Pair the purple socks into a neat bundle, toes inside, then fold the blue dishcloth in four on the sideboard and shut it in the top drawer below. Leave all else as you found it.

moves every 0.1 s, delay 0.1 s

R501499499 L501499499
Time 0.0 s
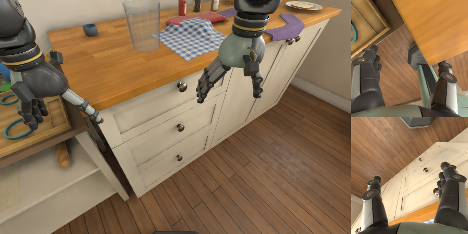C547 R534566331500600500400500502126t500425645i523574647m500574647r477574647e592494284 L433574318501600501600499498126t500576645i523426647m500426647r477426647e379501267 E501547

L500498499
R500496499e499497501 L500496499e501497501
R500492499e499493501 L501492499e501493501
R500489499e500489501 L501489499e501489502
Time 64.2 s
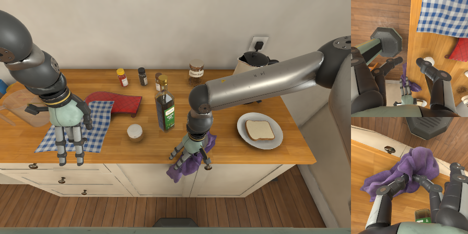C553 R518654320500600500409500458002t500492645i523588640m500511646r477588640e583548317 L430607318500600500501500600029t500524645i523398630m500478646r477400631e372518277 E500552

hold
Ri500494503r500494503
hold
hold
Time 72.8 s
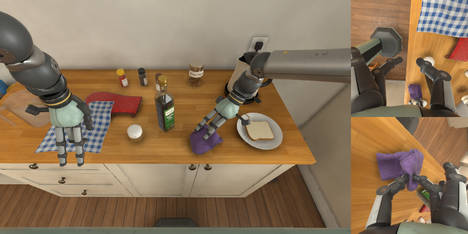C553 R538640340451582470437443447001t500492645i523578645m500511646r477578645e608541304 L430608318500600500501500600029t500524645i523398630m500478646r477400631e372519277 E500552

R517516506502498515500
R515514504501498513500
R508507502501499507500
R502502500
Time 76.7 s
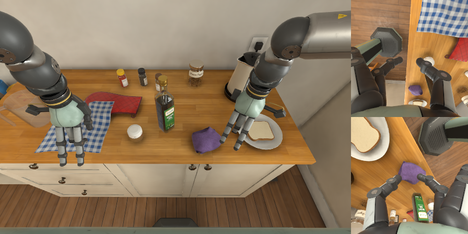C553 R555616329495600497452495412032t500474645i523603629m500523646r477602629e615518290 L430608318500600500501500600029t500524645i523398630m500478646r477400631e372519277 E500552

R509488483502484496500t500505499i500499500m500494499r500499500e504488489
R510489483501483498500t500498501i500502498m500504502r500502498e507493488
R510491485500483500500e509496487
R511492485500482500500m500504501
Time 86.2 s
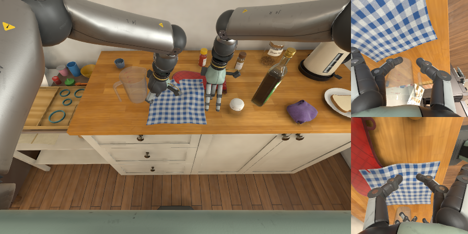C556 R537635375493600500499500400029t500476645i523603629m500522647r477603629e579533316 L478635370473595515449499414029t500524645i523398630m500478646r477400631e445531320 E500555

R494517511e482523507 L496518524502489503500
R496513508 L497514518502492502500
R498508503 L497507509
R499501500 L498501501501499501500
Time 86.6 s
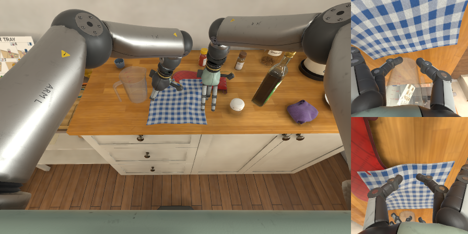C556 R535642380493600499499499400029t500476645i523603629m500522647r477603629e573540318 L477643380467594512465499406029t500524645i523398630m500478646r477400631e458543319 E500555

hold
L499499498
hold
R500501499 L499501499
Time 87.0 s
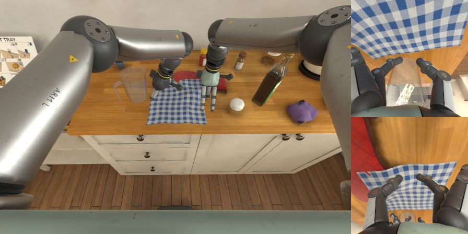C556 R535643381493600500499500400029t500476645i523603629m500522647r477603629e572541319 L476643381466593512466500406029t500524645i523398630m500478646r477400631e459544320 E500555

R498508498 L500508499
R496514498 L500515500
R496518498 L499518500
R496518498 L499518500
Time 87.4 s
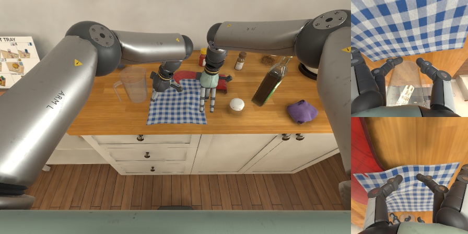C556 R534647381493600500499500400029t500476645i523603629m500522647r477603629e571543319 L477647382466593512466500406029t500524645i523398630m500478646r477400631e460548319 E500555

R498516497 L500515500
R499511498 L500512499
R500507498 L499506498
hold
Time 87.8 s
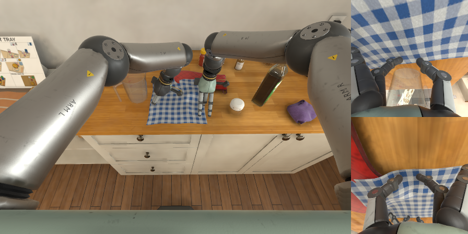C556 R533654381493600500499500400029t500476645i523603629m500522646r477603629e569548319 L477654382466593512466500406029t500524645i523398630m500478646r477400631e463554319 E500555

hold
Rt500501500m500499500 Lt500499501m500501501r500498498
Rt500504500m500496500 Lt500496501m500504501
hold
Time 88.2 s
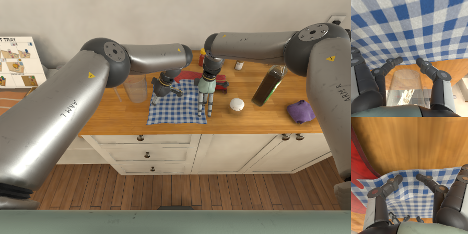C556 R533654381493600500499500400029t500476645i523603629m500522646r477603629e569548320 L477654382466593512466500406028t500524645i523398630m500478646r477400631e463554319 E500555

Rt500504500 Lt500495500m500505500
Rt500504500m500497500 Lt500494500m500506500
Rt500504501m500497501 Lt500494500m500506500
Rt500504501m500497501 Lt500494500m500506500
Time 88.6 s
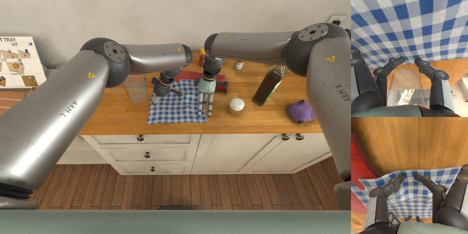C556 R533654381493600500499500400022t500479645i523603629m500518646r477603629e569548320 L477654382466593512466500406021t500520645i523398630m500482647r477400632e463554319 E500555

Rt500504500m500496500 Lt500494499m500506499
Rt500505500m500495500 Lt500493499i500499499m500506499
Rt500506500m500495500 Lm500506500
Rm500496500 Lt500494500
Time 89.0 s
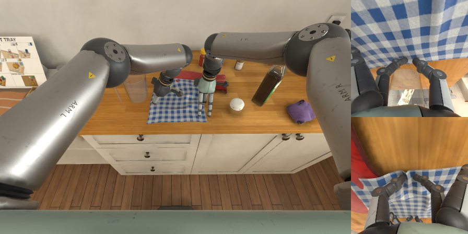C556 R533654381493600501499501400012t500484645i523603629m500513646r477603629e569548320 L477654382466593512466499406007t500515645i523399630m500490646r477400632e463554319 E500555

Rt500505500m500496500 Lt500495500m500505500
Rt500505500m500496500 Lt500495500m500505500
Rt500505500m500496500 Lt500494500m500506500
Rt500505500m500496500 Lt500494500m500505500
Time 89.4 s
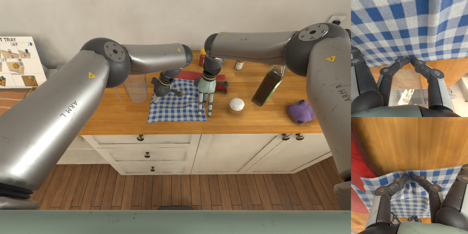C556 R533654381493600501499501400003t500489645i523603629m500509646r477603629e569548320 L477654382466593512466499406000t500511645i523399631m500495647r477400632e463554319 E500555

Rt500501500m500495500 Lt500493499
Rm500494500 Lt500492499
Rt500505498m500493497 Lt500494498m500508497
Rt500512495i500497503m500484492r500497503 Lt500488494i500501501m500518491r500499499
Rt500519491i500494505m500476486r500494505 Lt500482490i500504503m500527484r500503502
Rt500520490i500493506m500474485r500493506 Lt500480489i500507506m500530482r500506505
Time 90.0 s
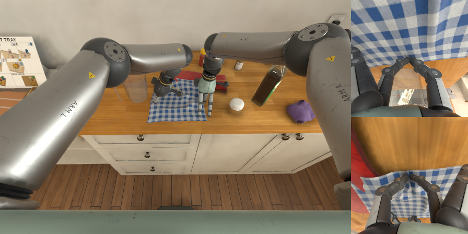C556 R533654381493600500499500400001t500489645i523602629m500508647r477602630e569548320 L477654383466593512466500406000t500508646i523399631m500496648r477400632e463554319 E500555

R500501498t500519491i500494505r500494505 Li500507505m500529482r500506505
R500500498i500494505r500494505 L499500498i500506505r500504503
Ri500493505r500493505 L499499498i500507505r500503502
R500499498 Li500507504r500503502
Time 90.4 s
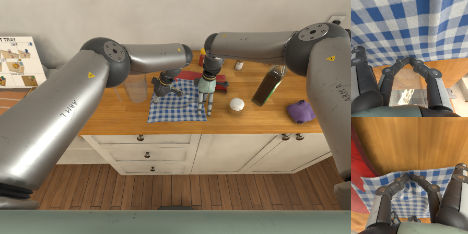C556 R533654381493600500499500400000t500490645i523595636m500508647r477595636e569548320 L477654382466593512466500406000t500507645i523407637m500496648r477408638e463554319 E500555

L499498498i500504503
Ri500496502r500496502 Li500503502r500502501
Ri500496502r500496502 L499499498i500504502r500503502
Ri500496502r500496502 Li500501500
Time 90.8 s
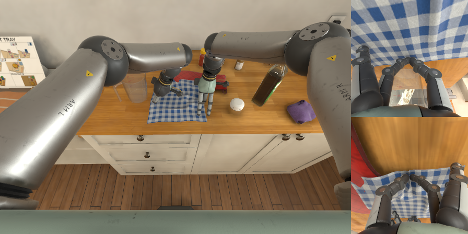C556 R533653381493600500499500400000t500490645i523588640m500508647r477588640e569548319 L477653382466593512466500406000t500507645i523412641m500496648r477411640e462553319 E500555

Ri500495503r500495503 Li500501501r500503502
Ri500495503r500495503 Li500504502r500501501
R499499498 L498499497i500504502
R499499497i500498501r500498501 L497499497i500501500r500499499
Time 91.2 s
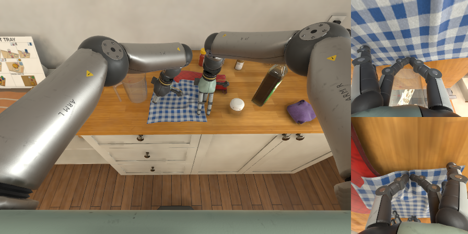C556 R533653381493600500499500400000t500490645i523582644m500508647r477582644e569548319 L477653382466593512466500406000t500507645i523414642m500496648r477413642e462553319 E500555

L497500497i500503501r500498499
Li500504502
Ri500499500r500499500 Li500505503r500501500
Li500506503r500501500
Ri500499500r500499500 Li500505502r500501500
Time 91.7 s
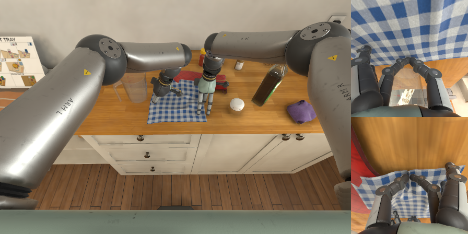C556 R533653380493600500499500400000t500490645i523581644m500508647r477581644e570548319 L476653382466593513466500406000t500507645i523416642m500496648r477412641e461553319 E500555

Ri500498501r500498501 Li500504502r500504502
R499497499 L499497497i500505502r500505503
R499487499 L499488497r500505503
R500476499 L499477498i500504502r500504502
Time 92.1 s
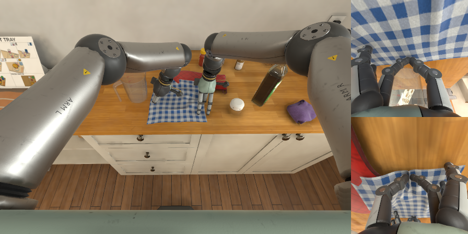C556 R533653380493600500499500400000t500490645i523579645m500508647r477579645e570548319 L476653382466593513466500406000t500507645i523418643m500496648r477416643e461552319 E500555

R501468499 L499467499i500502501r500502501
R501463499 L500463498499500499500
R501459500 L500460498499500497500r500501500
R501457500 L500457499499500496500t500499499i500491495m500499499r500493496
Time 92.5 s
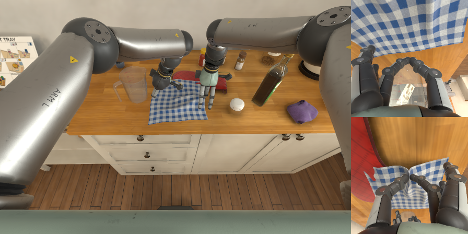C556 R533641381493600500499500400000t500490645i523578645m500508647r477578645e572540318 L477641382467594512465500406000t500507645i523422645m500496648r477419644e459544319 E500555

R502456501 L501456499498500496500t500500499i500484491r500486492e497473496
R502457501 L501457499498500495500i500482489m500499499r500484490e501470495
R502465501 L501464499498500496500t500497498i500486491m500504497r500488491e502477494
R501474500 L500474499498500497500t500496498i500495497m500506497r500494495e504485495
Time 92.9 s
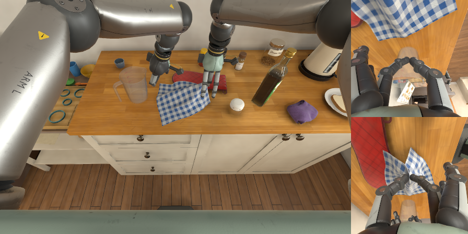C556 R534625382493600500499500400000t500490645i523578645m500508647r477578645e573529316 L478625382472595511465500406000t500508645i523412639m500493648r477410639e455531318 E500555

R500487499 L500488499i500501501r500497497e505497498
Li500503502r500497498e505503500
Li500501501r500498498
L499500498i500502501r500498498
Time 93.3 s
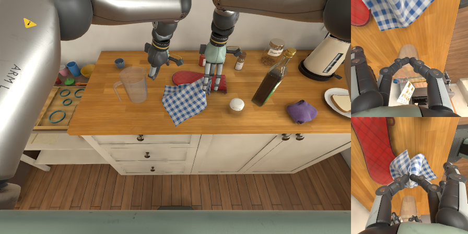C556 R535616382493600500499500400000t500490645i523578645m500508647r477578645e572526316 L478616383476597509465500406000t500508645i523404635m500494647r477406636e455526317 E500555

hold
Li500501501
Li500503502r500496497
Li500503502r500496497
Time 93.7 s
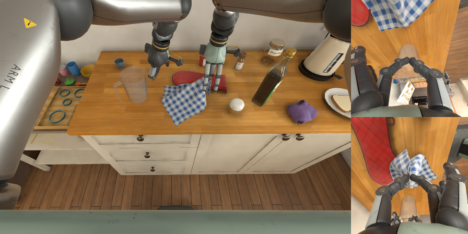C556 R535616382493600500499500400000t500490645i523578645m500508647r477578645e572526315 L478616382476597509465499406000t500508645i523406636m500494647r477408638e455526317 E500555

Li500501500m500505498
Li500501500
hold
Lt500497499
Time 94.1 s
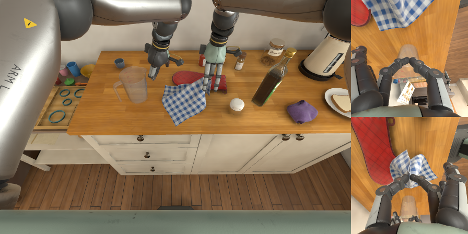C556 R535616382493600500499500400000t500490645i523578645m500508647r477578645e572526315 L478616382476597509465499406000t500508645i523409638m500494647r477407637e455526317 E500555

hold
hold
Lm500504498
Lt500498498
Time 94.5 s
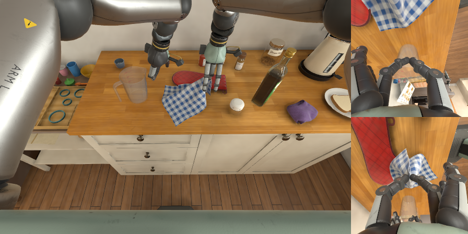C556 R535616382493600500499500400000t500490645i523578645m500508647r477578645e572526315 L478616382476597509465499406000t500508645i523410638m500494647r477406637e455526317 E500555

hold
hold
hold
hold
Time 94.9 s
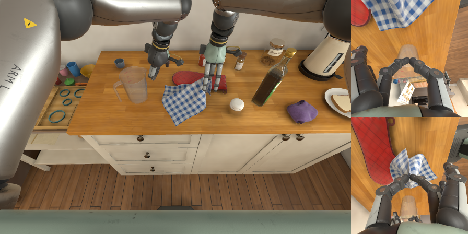C556 R535616382493600500499500400000t500490645i523578645m500508647r477578645e572526315 L478616382476597509465499406000t500508644i523410638m500494647r477406637e455526317 E500555

hold
hold
hold
hold
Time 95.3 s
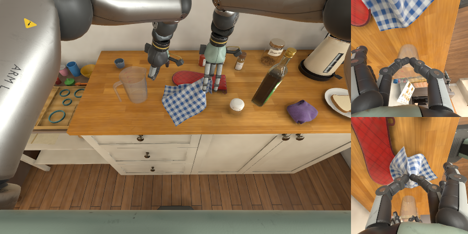C556 R535616382493600500499500400000t500490645i523578645m500508647r477578645e572526315 L478616382476597509465499406000t500508644i523410638m500494647r477406637e455526317 E500555

hold
hold
hold
Lt500498499
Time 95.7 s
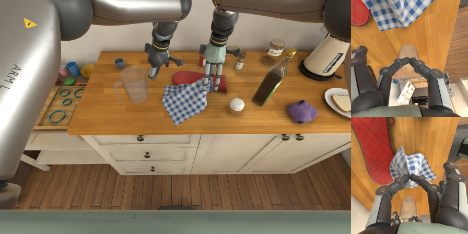C556 R535616382493600500499500400000t500490645i523578645m500508647r477578645e572526315 L478616382476597509465499406000t500508644i523410638m500494647r477406637e455526317 E500555

hold
hold
hold
hold
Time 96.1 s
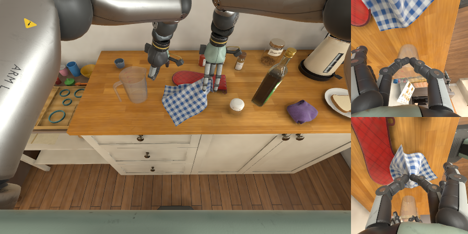C556 R535616382493600500499500400000t500490645i523578645m500508647r477578645e572526315 L478616382476597509465499406000t500508644i523410638m500494647r477406637e455526317 E500555

hold
hold
hold
hold
hold
hold
hold
hold
Lm500503498
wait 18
R500502498 L502505498500496498500r500497498
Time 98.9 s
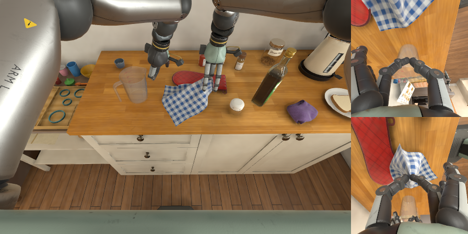C556 R535616382493600500499500400000t500490645i523578645m500508647r477578645e572526315 L478616382476597509465499406000t500508644i523410638m500494646r477406637e455526317 E500555

R500505498 L504512497500492496500t500502500i500498499m500500499r500496497
R501506499 L506516497500491495500t500511501i500493496m500490501r500496497
R501506499 L506517498500490495500t500519500i500489492m500481501r500495496
R501507498 L506518497500490495500t500518500i500491493m500481501r500496496
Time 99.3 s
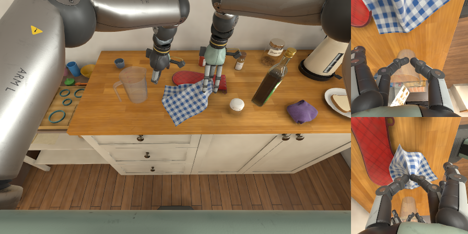C556 R535618382493600500499500400000t500490645i523578645m500508647r477578645e572527316 L480620382480598506474501404001t500511644i523407636m500492646r477403634e454530318 E500555

R501507498 L507518496500490495500t500512500m500488500r500496496
R501507498 L506517496500489495500i500497497r500496496
R501507498 L506517496500489494500t500502501m500499500r500498498
R500507498 L506518497500490494500t500500501
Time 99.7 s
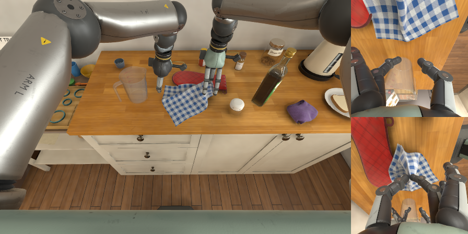C556 R535622382493600500499500400000t500490645i523578645m500508647r477578645e572529316 L484630381487599503492502400035t500527644i523399630m500474647r477402633e453536320 E500555

R500506498 L507517497500490495500t500499500i500497497m500501500
R501506498 L507517497500490495500r500495495
R501507498 L507517496499490494500m500501500
R501507498 L506516497500491495500t500499500m500501500
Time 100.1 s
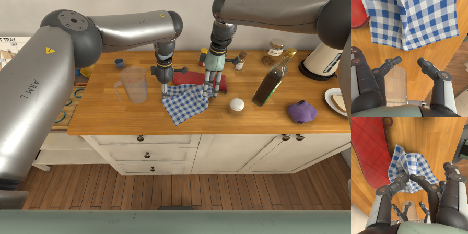C556 R536625382493600500499500400000t500490645i523578645m500508647r477578645e573531316 L487638381495600501507501400034t500527645i523400631m500475647r477403634e452543321 E500555

R500505498 L505514497500492496500t500499500m500501500
R500502499 L502508497500495497500
hold
hold
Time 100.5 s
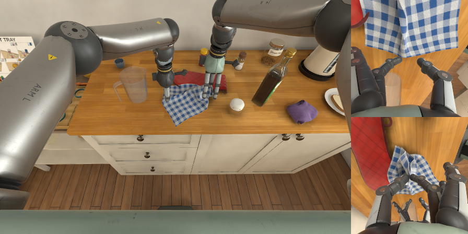C556 R536627382493600500499500400000t500490645i523578645m500508647r477578645e573532317 L489643380500600500517500401033t500526645i523399631m500476647r477402634e450548321 E500555

hold
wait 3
L500498499
hold
hold
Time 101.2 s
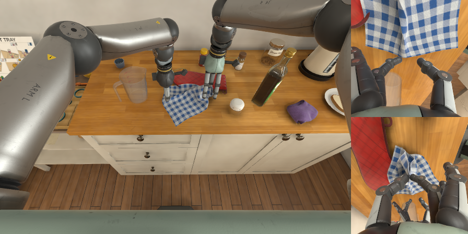C556 R536627382493600500499500400000t500490645i523578645m500508647r477578645e573532317 L490642380500600500517500401032t500526645i523399631m500476647r477402634e450547321 E500555

L499500497
hold
hold
hold
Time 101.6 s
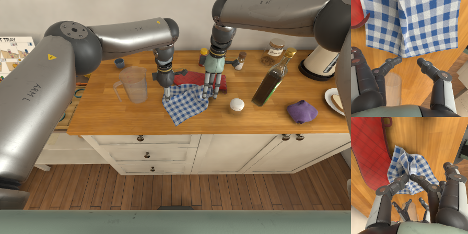C556 R536627382493600500499500400000t500490645i523578645m500508647r477578645e573532317 L490642380500600500517500401032t500526645i523399631m500476647r477402634e449548321 E500555

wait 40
L499500498
L502508497
L504516497
L505521496e514514499
L505521497
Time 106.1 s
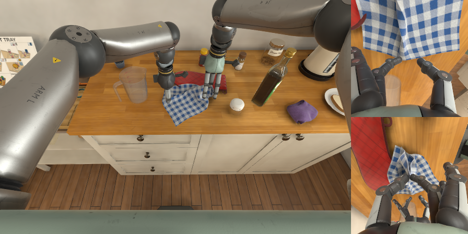C556 R536627382493600500499500400000t500490645i523578645m500508647r477578645e573532317 L490645380500600500517500401032t500526645i523399631m500476647r477402634e451550321 E500555

L503518497
L501514497
L499507498
hold
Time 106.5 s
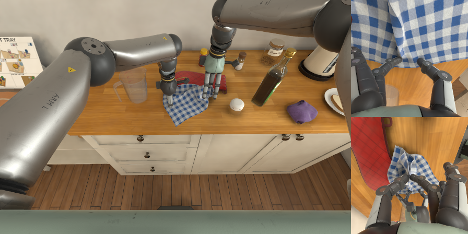C556 R536627382493600500499500400000t500490645i523578645m500508647r477578645e573532317 L492654380500600500517500401032t500526645i523399631m500476646r477402634e454555320 E500555

Lt500497500i500498498m500503500
Lt500496500m500504500
hold
Lt500496500m500504500
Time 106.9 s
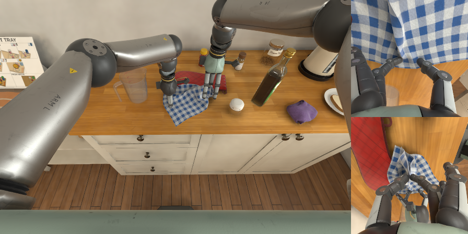C556 R536627383493600500499500400000t500490645i523578645m500508647r477578645e573533317 L492655380500600500517500401031t500525645i523400631m500477646r477402634e455555321 E500555

Lt500496500m500504500
hold
Lt500496501m500504501
hold
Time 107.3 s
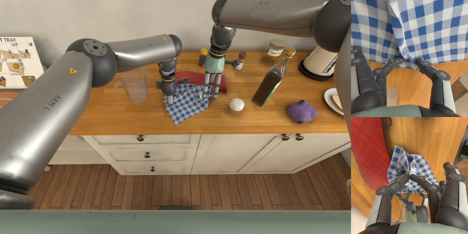C556 R536627383493600500499500400000t500490645i523578645m500508647r477578645e573533317 L492655380500600500517500401022t500521644i523400632m500482646r477402634e455555321 E500555

Lt500496501m500504501
Lt500495500m500505500
Lt500495500m500505500
Lt500495500m500505500
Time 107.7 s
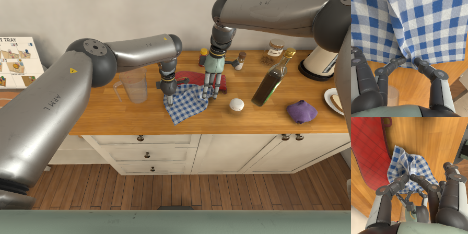C556 R536627383493600500499500400000t500490645i523578645m500508647r477578645e573533317 L492654380500600500517500401016t500519645i523400632m500485647r477402634e455555321 E500555

Lt500495500m500505500
Lt500495500m500505500
Lt500495500m500505500
Lt500496500m500505500
